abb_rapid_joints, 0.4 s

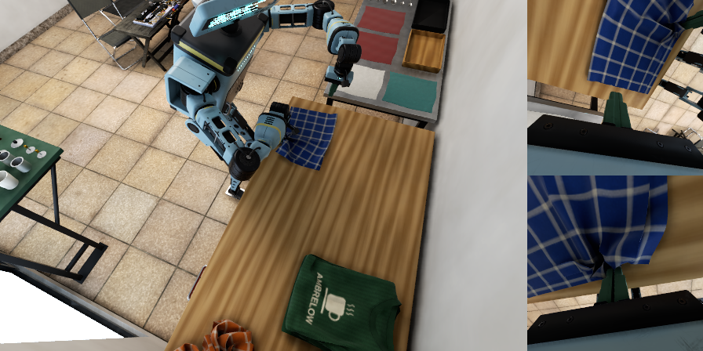R joints 94 36 -95 126 67 -81 95, 343 -95 831, 0 9 -100, -4 -99 -9, 2. L joints 114 29 -88 89 100 -95 -19, 505 127 977, -17 -4 -98, -97 -17 18, 0. Torso joints 434. Base. Camera 622 -848 1852, -24 45 -86, 92 38 -5
T_ROB_R: MoveAbsJ [93.9,35.7,-94.9,126.4,66.9,-81.1,94.5], vmax, fine, tool0;
T_ROB_R: g_MoveTo 1.7;
T_ROB_L: MoveAbsJ [114.2,28.7,-88.5,88.8,100.2,-94.8,-19.1], vmax, fine, tool0;
T_ROB_L: g_MoveTo 0.0;
Set_torso [433.7];
Set_base [0.0,0.0,0.0];

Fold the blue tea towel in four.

T_ROB_R: MoveAbsJ [94.3,34.7,-95.1,125.6,67.2,-81.3,94.7], vmax, fine, tool0;
T_ROB_R: g_MoveTo 0.2;
T_ROB_L: MoveAbsJ [114.1,28.7,-88.5,88.7,100.2,-94.8,-19.2], vmax, fine, tool0;
Set_base [-0.1,0.0,0.0];
